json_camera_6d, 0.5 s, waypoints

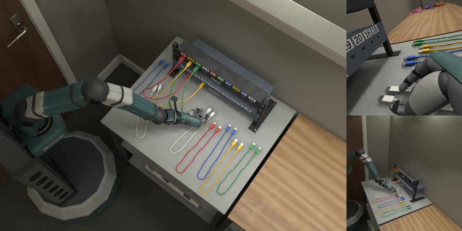R 143 -11 1789, 60 -35 72, 72 64 -28, 10, tips 15 29 124, 15 64 125, 6 43 74. Base. Camera 2480, -1 -38 -92
{"arm": {"position": [0.143, -0.011, 1.789], "rotation": [0.357, -0.684, -0.636, 0.716, 0.637, -0.285], "gripper": 0.010, "thumb": [0.015, 0.029, 0.124], "index": [0.015, 0.064, 0.125], "middle": [0.006, 0.043, 0.074]}, "base": [0.000, 0.000, 0.000]}

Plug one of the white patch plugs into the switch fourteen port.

{"arm": {"position": [0.150, -0.005, 1.806], "rotation": [0.357, -0.678, -0.643, 0.712, 0.643, -0.282], "gripper": 0.010, "thumb": [0.015, 0.029, 0.124], "index": [0.015, 0.065, 0.125], "middle": [0.006, 0.043, 0.074]}, "base": [0.000, 0.000, 0.000]}
